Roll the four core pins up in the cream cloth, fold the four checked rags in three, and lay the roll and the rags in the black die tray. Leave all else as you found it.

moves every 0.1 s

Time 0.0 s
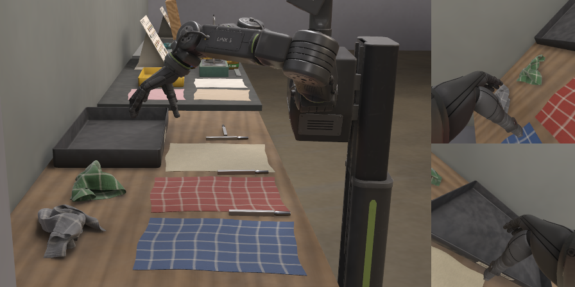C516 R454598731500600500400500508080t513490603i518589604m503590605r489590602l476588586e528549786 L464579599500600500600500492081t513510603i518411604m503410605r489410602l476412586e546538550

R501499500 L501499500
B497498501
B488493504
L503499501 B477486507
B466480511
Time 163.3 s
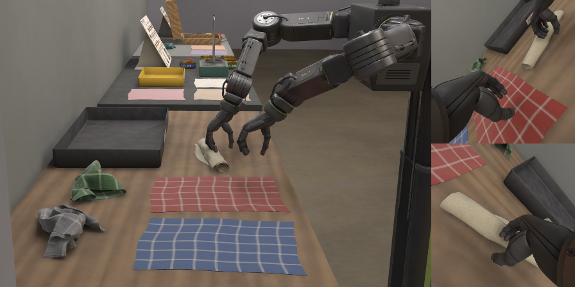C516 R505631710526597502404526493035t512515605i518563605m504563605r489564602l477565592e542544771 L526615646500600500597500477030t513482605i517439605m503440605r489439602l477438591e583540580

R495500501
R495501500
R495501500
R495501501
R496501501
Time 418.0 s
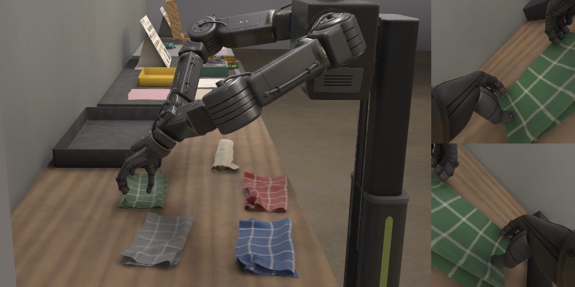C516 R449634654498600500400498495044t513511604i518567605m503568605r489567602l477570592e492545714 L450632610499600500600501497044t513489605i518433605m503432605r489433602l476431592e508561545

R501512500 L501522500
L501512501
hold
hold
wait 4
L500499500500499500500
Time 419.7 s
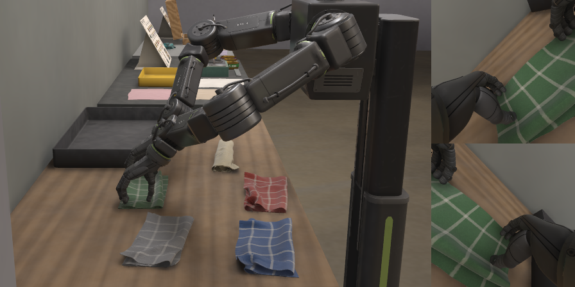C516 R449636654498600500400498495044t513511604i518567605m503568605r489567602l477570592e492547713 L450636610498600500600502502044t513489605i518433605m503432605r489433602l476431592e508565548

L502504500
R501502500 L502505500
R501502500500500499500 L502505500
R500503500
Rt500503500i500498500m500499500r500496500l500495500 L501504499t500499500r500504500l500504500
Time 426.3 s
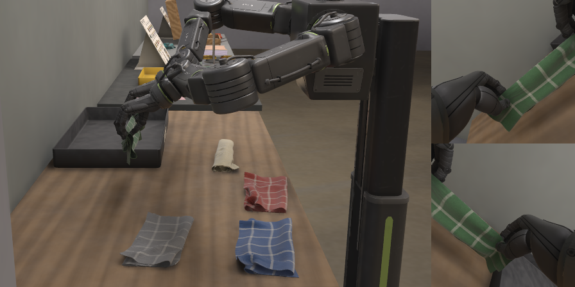C516 R444594655472596499404472495002t515535602i517550605m503549605r490546602l477547592e495526723 L445594611472596499596528502001t514464602i518449605m503451604r489453603l476454592e507550541

R496483501 L497483501500500503500
Rt500514494
R500497500 L500497500500500501500
Rl500499500
R501499500m500495498
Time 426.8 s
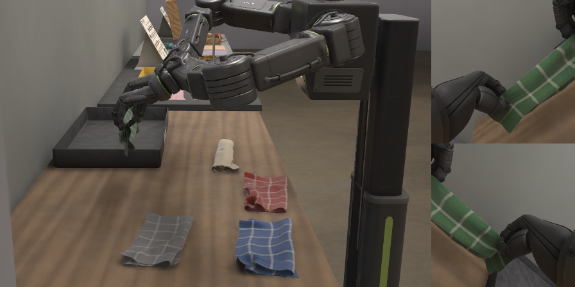C516 R442590655469595499405469495001t515536602i517550605m503549605r490546602l477547592e496524724 L444590611469595499595531502001t514464602i518449605m503451604r489453603l476454592e507549541

hold
hold
hold
hold
hold
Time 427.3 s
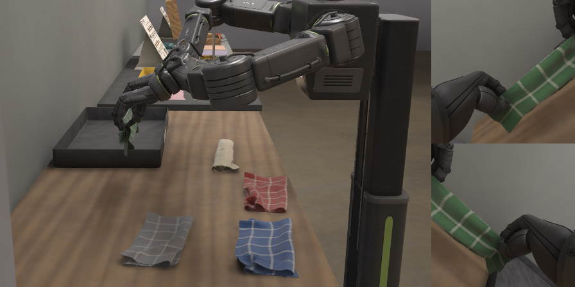C516 R442590655469595499405469495001t515536602i517550605m503548604r490545602l477546592e496524724 L444590611469595499595531502001t514464602i518449605m503451604r489453603l476454592e507549540

hold
hold
hold
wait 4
B500496500
B501490500
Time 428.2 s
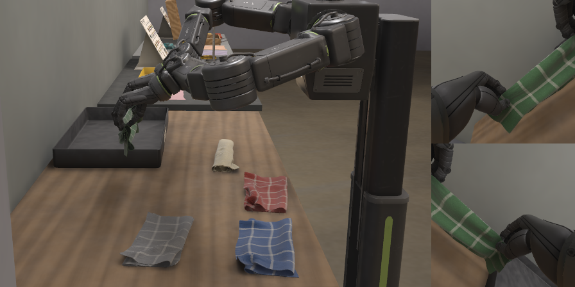C516 R442590655469595499405469495001t515536602i517550605m503548604r490545602l477546592e496524725 L444590611469595499595531502001t514464602i518449605m503451604r489453603l476454592e507549541

B501483500
B502476500
L501499504 B502469500
B503462500
B503457500
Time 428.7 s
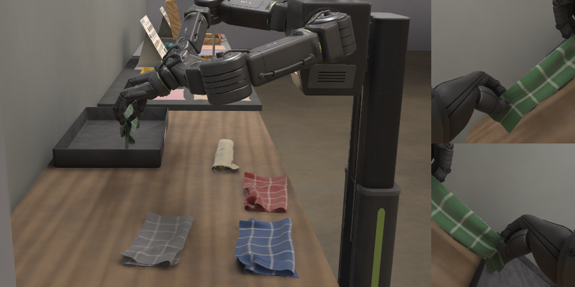C516 R441590671469595499405469495001t515536602i517550605m503548604r490545602l477546592e494524738 L442590627469595499595531502001t514464602i518449605m503451604r489453603l476454592e505549555

B503451500
B504446500
B504442500
B505438500
B505435500
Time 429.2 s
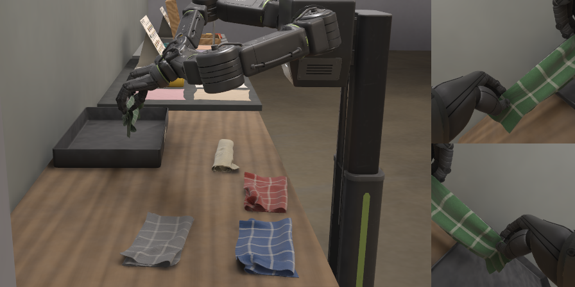C516 R438590698469595499405469495001t515536602i517550605m503548604r490545602l477546592e491524767 L440590654469595499595531502001t514464602i518449605m503451604r489453603l476454592e502549584

B505432501
B505431501
B505430500
B505430500
B505430500
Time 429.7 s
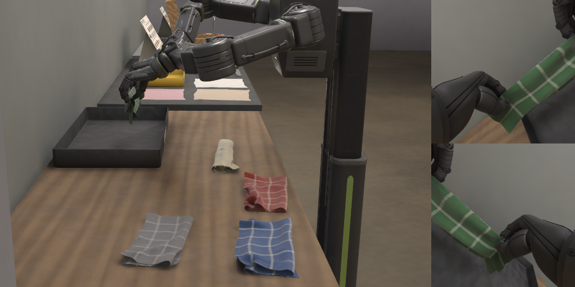C516 R434590735469595499405469495001t515536602i517550605m503548604r490545602l477546592e487524804 L436590691469595499595531502001t514464602i518449605m503451604r489453603l476454592e499549620

B505431500
B504433500
B504436500
B504440500
B504444500
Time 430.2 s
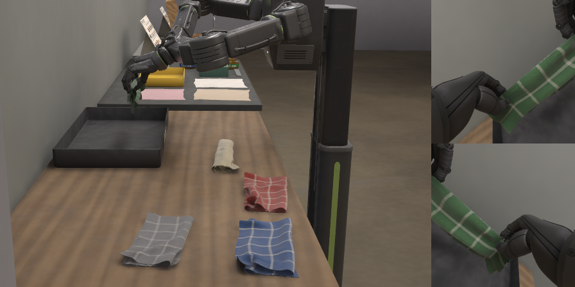C516 R431590773469595499405469495001t515536602i517550605m503548604r490545602l477546592e484524839 L432590729469595499595531502001t514464602i518449605m503451604r489453603l476454592e495549655

B504449500
B504454500
B503459500
B502465500
B502472500
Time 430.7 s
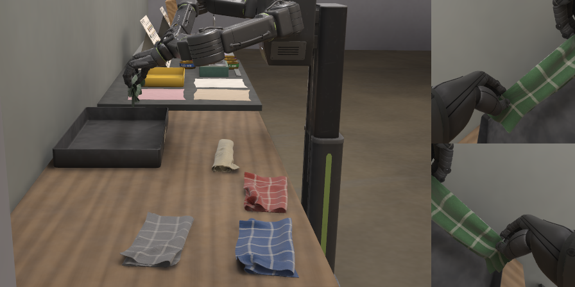C516 R428590794469595499405469495001t515536602i517550605m503548604r490545602l477546592e482524863 L430590750469595499595531502001t514464602i518449605m503451604r489453603l476454592e493549679

B502479500
B501486501
hold
hold
hold
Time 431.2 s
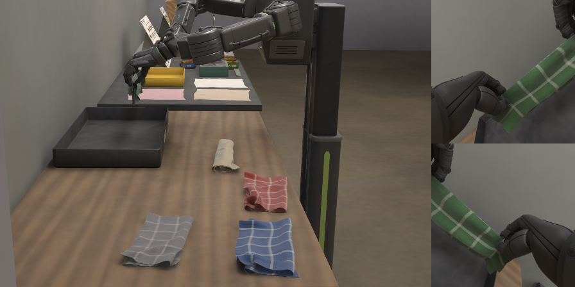C516 R428590799469595499405469495001t515536602i517550605m503548604r490545602l477546592e481524869 L429590756469595499595531502001t514464602i518449605m503451604r489453603l476454592e492549685

hold
hold
hold
hold
hold
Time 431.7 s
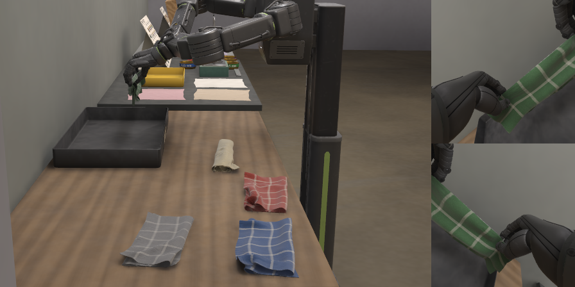C516 R428590799469595499405469495001t515536602i517550605m503548604r490545602l477546592e481524869 L429590756469595499595531502001t514464602i518449605m503451604r489453603l476454592e492549685

hold
R501500500 L501500499
R501505500e500506499 L501505500e500506501
R501513500e500514499 L501513500e500514501
R501523500e499523499 L501523501e500523501
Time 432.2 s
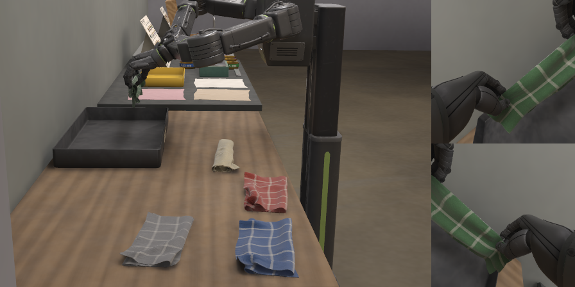C516 R428592799469595499405469495001t515536602i517550605m503548604r490545602l477546592e481526868 L429592756469595499595531502001t514464602i518449605m503451604r489453603l476454592e492551685

R501529500e499528499 L501529500e500527501
R501530500e499529499 L501530500e500528501
R502527500e500528500 L502527500e500527501
R502524501e500526500 L502524500e500526501
R502521501e500524500 L502521500e499523500
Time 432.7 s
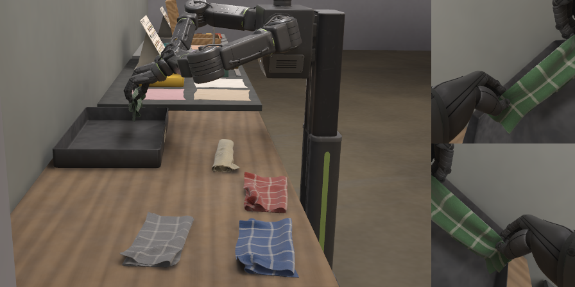C516 R428604799469595499405469495001t515536602i517550605m503548604r490545602l477546592e480537868 L430604756469595499595531502001t514464602i518449605m503451604r489453603l476454592e493562685

R501522500e500524500 L501522500e499524500
R501520500e500523500 L501520500e499524500
R501515500e500517500 L501515500e499518500
hold
hold
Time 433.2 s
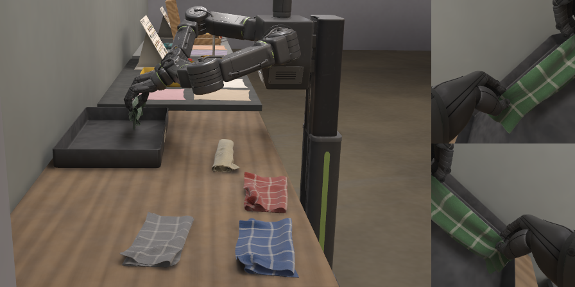C516 R428611799469595499405469495001t515536602i517550605m503548604r490545602l477546592e481545869 L429611756469595499595531502001t514464602i518449605m503451604r489453603l476454592e492570685

hold
hold
hold
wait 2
R500499501 L500500501
R496501504 L496501503
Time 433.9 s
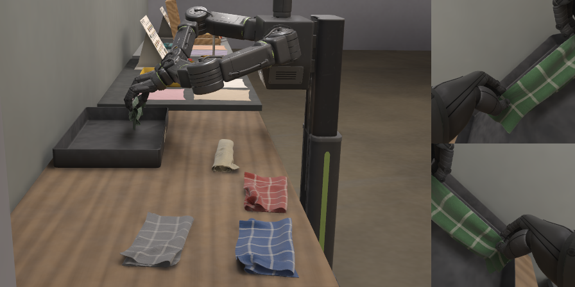C516 R428611799469595499405469495001t515536602i517550605m503548604r490545602l477546592e481545869 L429611756469595499595531502001t514464602i518449605m503451604r489453603l476454592e492570685

R491503507 L491503507
R485506510 L486506510
R482508512 L482508512
R479510513 L479510512
R477512513 L477511513
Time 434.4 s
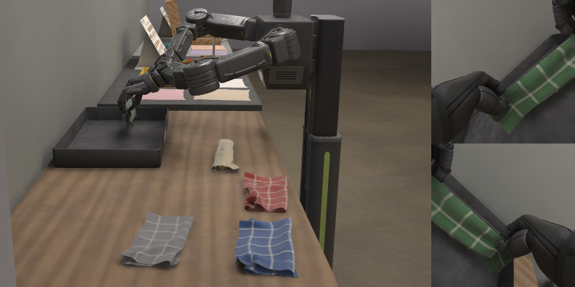C516 R421614803470595499405470495001t515536602i517550605m503548604r490545602l477546592e481547870 L422614760470595499595530502001t514464602i518449605m503451604r489453603l476454592e489572690

R475513512 L475513512
R473514511500500501500e497508495 L473514511
R472515510e495510491 L472516509
R471516508e494512489 L471517507
R471517505e493513486 L471517504500501501500
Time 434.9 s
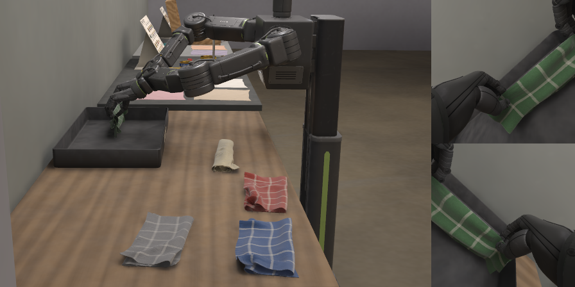C516 R408621808469595499405469495001t515536602i517550605m503548604r490545602l477546592e480551868 L410621764470595499595530502001t514464602i518449605m503451604r489453603l476454592e485575699

R472517502500500501500e492515483 L471517502e497505513
R472516500500500502500e492516481 L472516500500500502500e494506520
R473515499e493516480 L473515499500500503500e494505520
R474511499500500502500e493514480 L474512499
R476510499500500502500e494513480 L476510498
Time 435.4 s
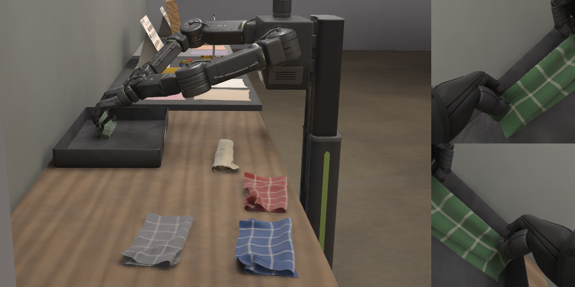C516 R396627808468595499405468494001t515536602i517550605m503548604r490545602l477546592e477557861 L398628765468595499595532502001t514464602i518449605m503451604r489453603l476454592e483577707

R478506499 L478506498500500502500
R482504498500500502500 L482504498
R488502499 L488502499
hold
L499499500500500501500
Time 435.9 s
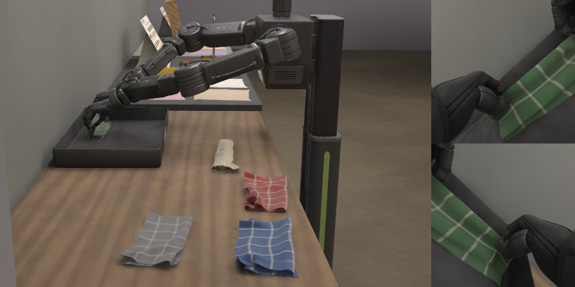C516 R390629808466594499406466494001t515536602i517550605m503548604r490545602l477546592e476560856 L392629764467594499594533502001t514464602i518449605m503451604r489453603l476454592e482577713

hold
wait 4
L502499499
R502498499
hold
hold
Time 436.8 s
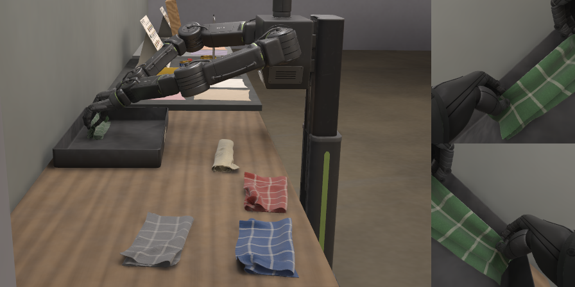C516 R390629807466594499406466494001t515536602i517550605m503548604r490545602l477546592e476560856 L392629764466594499594534502001t514464602i518449605m503451604r489453603l476454592e482578713

R501499500
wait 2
R504505500499501500500 L503504500
R506509501499501499500 L505508500500500499500
R506511501500501497500 L506510500500500496500
R505510501500500495500 L505509500500499494500
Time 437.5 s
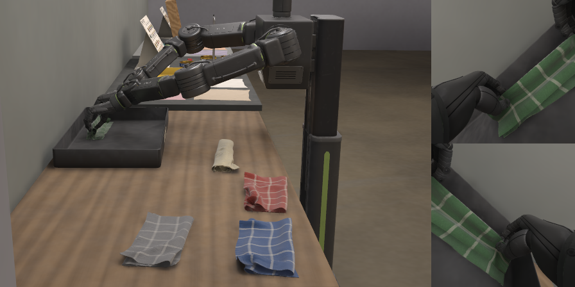C516 R391632808468595499405468495001t515536602i517550605m503548604r490545602l477546592e476561856 L393632764468595499595532502001t514464602i518449605m503451604r489453603l476454592e482578713

R504508500500500493500 L504507500500499493500
R503506500500500492500i500488496 L503506500500500492500
R502504500500500491500 L502505499500500491500
R501503500501500491500 L501504499500500491500
R501502500501500492500t500515494 L501502499501500492500m501504499
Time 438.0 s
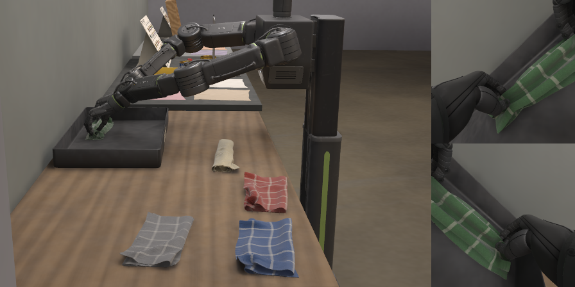C516 R392635808480598499402479495001t515535603i518550606m503548604r490545602l477546592e475560853 L394634764480598499598520502001t514464602i518450605m503451604r489453602l476454592e481578716

R501500500500500494500 L501500500501500494500
R501500500500500496500r500498500 Lt501486494
Ri499487495m501495498l500499500 L501500500500500498500i499512496
Rt500515493
Lr500503500
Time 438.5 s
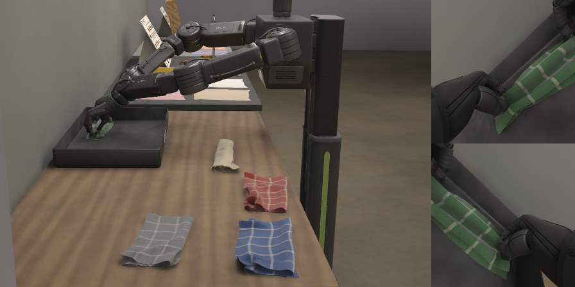C516 R392635808484599499401484495001t515536603i518550606m504548604r490544603l477545592e475559852 L394634764484599499599516502001t514464603i519450606m504452604r489454603l476454592e481577717

Lm500504499
hold
R500500500500500499500 L501501499500500499500l500501500
R498500500501500497500 L499501499500500498500t501485493m500504498
R496500501501500496500 L497501499500500496500
R495499500501500494500 L494501499500500494500
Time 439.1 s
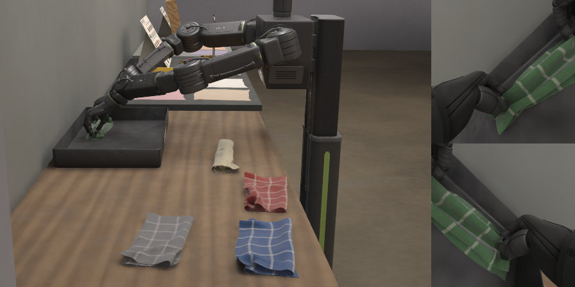C516 R391635808487599500401487495001t516535603i518550606m504548604r490544603l477545592e474559850 L393634764486599500599514502001t514465603i519450605m504452604r489455603l476455592e480576718

R494499500501500494500 L493501499500500494500
R494499500500500494500 L494501499500500494500
R496500500500500495500 L496501499500500495500
hold
hold
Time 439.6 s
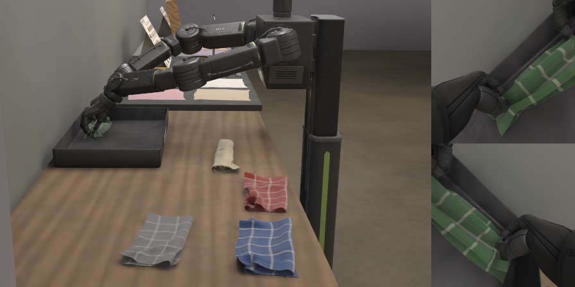C516 R389635808495600500400495495001t516535603i518550606m504548604r490544603l477545592e474561846 L391634764495600500600505502001t514465603i519450605m504452604r489455603l476455592e479575724

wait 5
R502500500t499511496i499490497m500496499r500501500l499501500 L502501499t500489496i498509497m500503499r500500499l500499500
R502501500500500499500t498500499i499497498m500501500r500505500l499506500 L502501499500500499500t499500500i499503499m500499500r500496499l500494500
R503501500500500498500t497493501i499501499m500503500r500507500l500507500 L503501499500500498500t498507502i499499500m500496501r500494499l500493500
R503500500t497493501i500501500m500503500 Lt499508502i500498500r501494500
R503500500500500498500t497489501i500505500m500506500r500507500l500507500 L504500499500500498500t499511501i500495500m500494501r500493500l500493500
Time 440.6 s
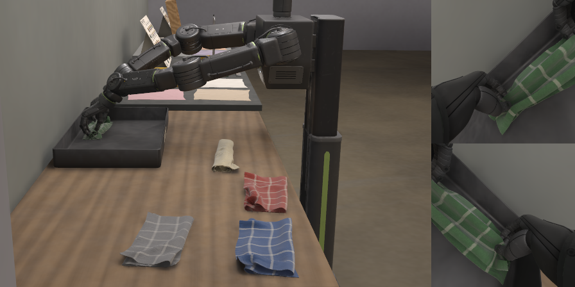C516 R390635808496600500400496495008t514530604i517550605m503550605r490550603l477551592e474561846 L391635764496600500600504502008t513470604i518450605m504450605r489450602l476449592e479575724

R504500500500500498500i500505501m500505501r500504500l500505500 L504499500t499505501i500497500m500497501r500498500l500497500
Rt498489500i500508500m500508500r500506500l500507500 L504499500500500499500t500506500i500492500m499492501r500495500l500493500
R504500500i500503500m500503500r500503500l500503500 L504500500t500501500i500495500m499496500r500498500l500498500
R504500500t499489500i500506500m500507500r500506500l500506500 Lt500506500i500493500m499490500r500493500l501493500
R504500500i500503500r500504500l500504500 L504500499t500501500i500499500m500496500r500498500l501498500
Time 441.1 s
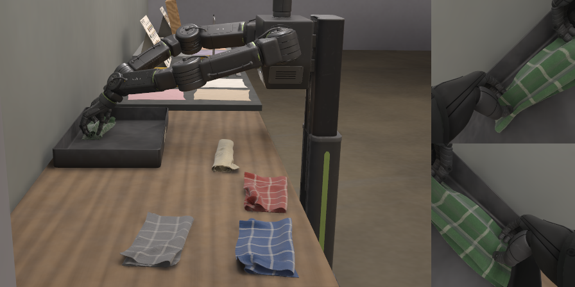C516 R390635808498600500400498495027t512518604i518557605m503558605r490557603l477559592e474561846 L392635764498600500600502502023t513477605i518442605m503442605r489443602l477442592e479575724

R504500500t500491500i500506500m500508500r500506500l500506500 L504500499t500507500i500496500m500491500r500494500l500493500
R504500500t501493500i500505500m500507500 L504500500t500502500i500499500m500496500r500498500l500498500
R504500500t501492500i500508500m500509501r500506500l500506500 L504501500t500508500i500494500m500491499r500493500l500493500
R504500500i500507500 Lt500507500m501497500
Rt501496500i500506500m500506501 Lt500508499m501499500
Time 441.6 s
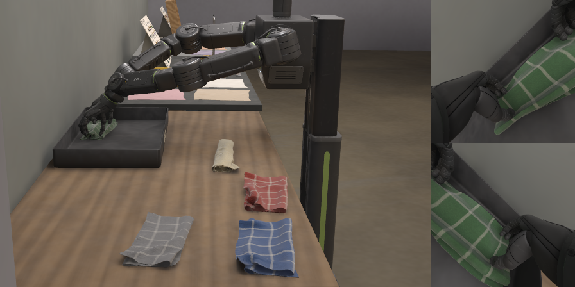C516 R391635808498600500400498495046t512508604i518567605m503568605r490565603l477567592e474560847 L393635764498600500600502502038t512484605i518436605m503432605r489435602l477433592e479575723

Rt501502500i500499500m500503500r500499500l500499500 Lm500502500
Rt501513500i500493500m500497500r500495500l500495500
Rt501522497i500488499m500494499 Lt501503500
Rt501524496i500488498m500493499 L502500500t501501500
Rt501516496i500491498m500493499r500496499l500496500
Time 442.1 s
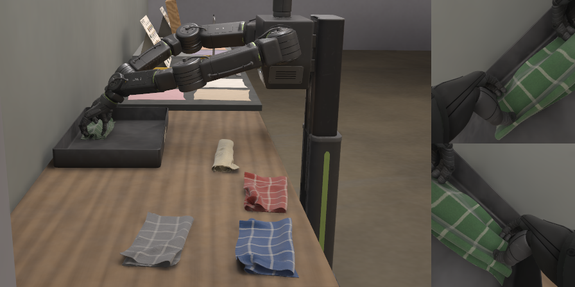C516 R392636808498600500400498495023t513526602i518558604m503564604r490562603l477563592e474560847 L393635764498600500600502502043t513490604i518435605m503434605r489434602l477432592e479576723

Rt500504500i500496500m500495500r500494500l500494500 Lt500499500i500501500r500501500l500501500
R502500500t500497502r500494500l500494500 Lt500492500i500504500m500502500r500505500l500506500
Rt499495502i500500501m500498501r500495500l500495500 Lt501485499i500507499m500503500
Rt500496502m500498501r500496500l500496500 Lt501483498i500508499m500504500r500505500
Rt500496501r500497500l500497500 Lt501490499m500504500r500505500l500504500
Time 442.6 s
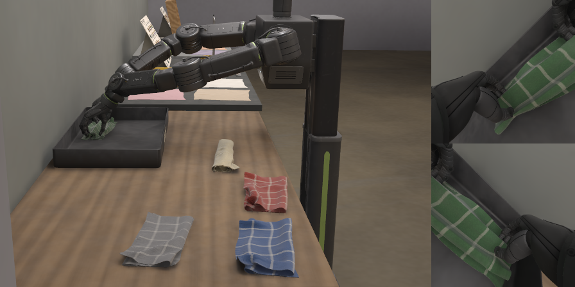C516 R392636808498600500400498495017t513527603i518555605m503559605r490554602l477556592e474560847 L393635764498600500600502502027t513478603i518441605m503436605r489439602l477438592e479576723

Rr500497500l500497500 Lt500497500m500504500r500505500l500505500
Rm500498500 Lt500502501i500502500m500503500r500505500l500505500
Rm500499500 Lr500504500l500504500
Rt499498500 Lt499503500m500502500r500504500l500503500
Rt499498501 Lt499503500l500503500
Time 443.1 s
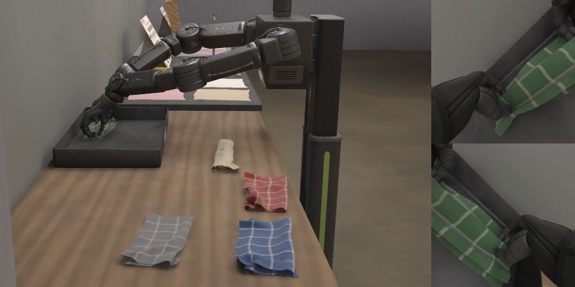C516 R392636808498600500400498495018t513525603i518555605m503557605r490552602l477553592e474560847 L393635764498600500600502502021t513476603i518444605m503441605r489445602l477444592e479576723

Lt499503501
Lt500502501
Rr500499500
R502500500t500498500 Li500499501l500499500
R502499500t500495501i500504501m500503501r500505500l499505500 L502498500t500505501i500496501m500497501r500496500l500495500
R503497500r500507500l499507500 L502496500i500495501r500493500l500492500
R503495500t500489500i500510500m500508500r500512500l500511500 L503495500t500511500i500489500m500491500r500487500l500487500
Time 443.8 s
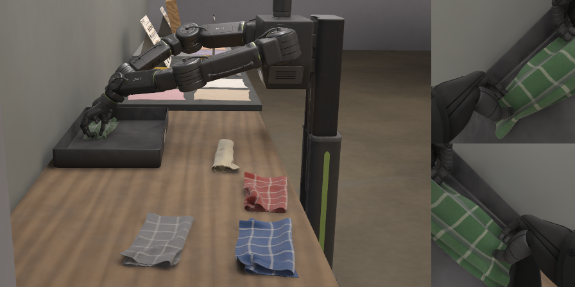C516 R392635808498600500400498495025t513521605i518558605m503559605r490557602l476558592e474560847 L393635764498600500600502502029t513481605i518440606m503439605r489442602l477440592e479575722

R503493500t500496500i500503500m500502500r500506500l500506500 L503493500t500503500i500497500m500498500r500494500l500494500
R503490500t500493500i500507500m500506500r500508500l500508500 L503490500t500506500i500494500m500494500r500492500l500492499
R504487500t500490500i500510500m500509500r500511500l500511500 L503486499t500508500i500493500m500492500r500491500l500491499
R504484500500500502500 L504483499500500502500i500492500m500492500l500492500
R504483500500500504500 L504483499500500503500
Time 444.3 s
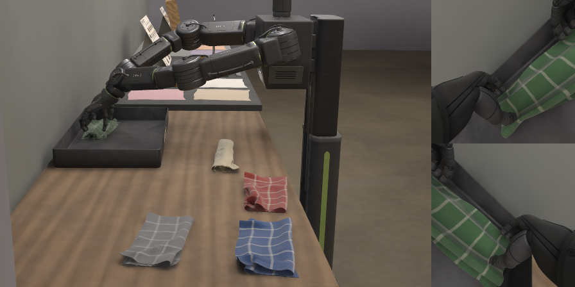C516 R392631808497600500400497495050t513508605i518571605m503571605r489571603l477574592e474557849 L394630764497600500600503502051t513492605i518429606m503429605r489428602l477426592e479574720

R503487500 L503488500500500503500
Rm500501500 L502493500
hold
hold
hold
hold
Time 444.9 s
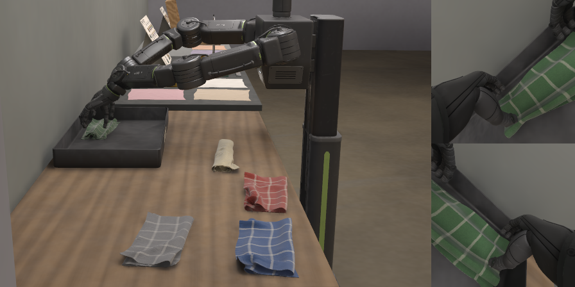C516 R393628808495600500400495495053t513506605i518572605m503572605r489572603l477574592e474555851 L394628764495600500600505502053t513493604i518428606m503428605r489427602l477426592e479573718

R502499500500500503500 L502499499500500503500
R502499499500500505500 L501500498500500506500
R502500498500500508500 L501500498499500508500
R502500497500499510500 L501501498499500510500
R502501497500499511500 L501502499500500511500
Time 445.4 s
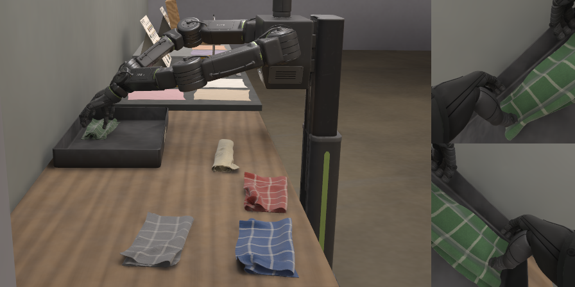C516 R392628807485599500401485495053t513506605i518572605m503572605r489572603l477574592e475555853 L394628764485599499599515502053t513493604i518428606m503428605r489427602l477426592e480574715

R502502498500500512500e502505504 L500503499500500512500
R502503499499500512500 L500504499500500512500
R503505499499500512500 L499506499499500512500
R503508499499500511500 L499509499500500511500
R503510499500500509500 L499510500500500509500
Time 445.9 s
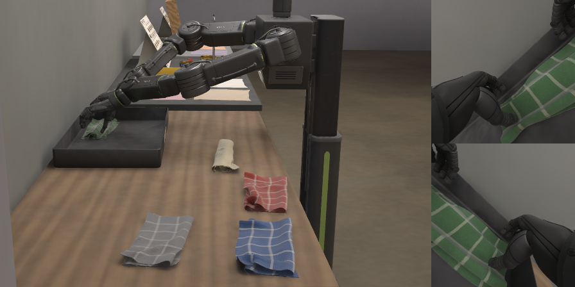C516 R392630807469595499405469495053t513506605i518572605m503572605r489572603l477574592e475559855 L392631763469595499595531502053t513493604i518428606m503428605r489427602l477426592e482578713

R502508500500500506500 L500508500500500506500
L501504500
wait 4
R501500500 L501500500
L501501500
R501501499
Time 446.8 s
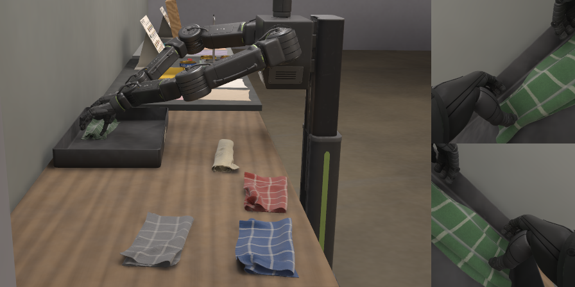C516 R392632807466594499406466495053t513506605i518572605m503572605r489572603l477574592e476562856 L392632763465594499594535502053t513493604i518428606m503428605r489427602l477426592e483581713

R501501499 L502502500
R502502500 L504501500
R503502500 L506501500
R504501500 L507501500t500502500
R504501500 L508501500t500503500
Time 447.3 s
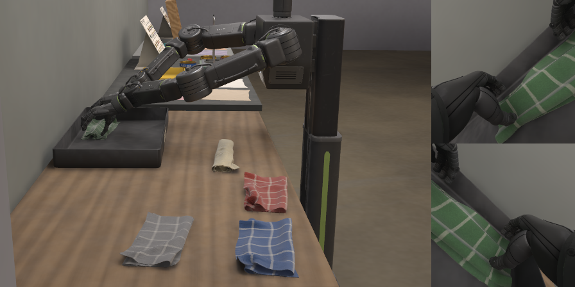C516 R393633807466594499406466495051t512508605i518572605m503572605r489572603l477574592e476562856 L393633763465594499594535502051t513491604i518428606m503428605r489427602l477426592e483581712

L509501500
R504501500 L509501499t500504500
R504501500t500497500 L509501499t500505500
R504501500t500496500 L509501500
R504501500 L509501500t500506500
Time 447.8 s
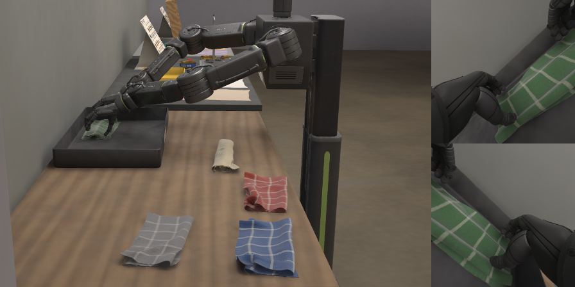C516 R394633807466594499406466495050t513509605i518572605m503572605r489572603l477574592e476562857 L397633764466594499594535502050t512491604i518428606m503428605r489427602l477426592e484582710

R504501500t500495500 L508502500t500506500
L506502499t500507500
Rt500494500
Rt500494500 Lt500507500
Rt500493500 Lt500508500
hold
L501502500
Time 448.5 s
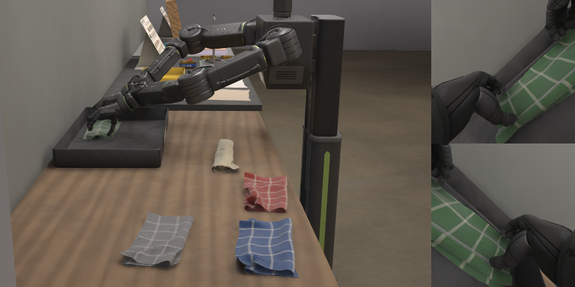C516 R395633807466594499406466495052t512508605i518572605m503572605r489572603l477574592e476562857 L399633763466594499594534502052t513492605i518428606m503428605r489427602l477426592e485582708

R501502500500500498500t501500500i500498500m500499500r500495500l500496500 L501502500500501498500t500501500r500504500l500504500
R500502500500500493500t501508500i500495500m500497500r500494500l500494500 L500503500500501493500t500494500i500503500m500502500r500506500l500505500
R500503500500500489500t500503500m500495500r500496500l500497499 L500504500500501489500t500499500i500501500r500501500l500500499
R500504500500499487500t500503500m500498500r500496500l500497499 L499504500500500486500t500498500i500504500m500505500r500502500l500501499
R501503500500500486500t500509499i500494500m500496500r500495500l500496500 L500504500501500486500t500497500i500504500m500505500r500503500l500503500
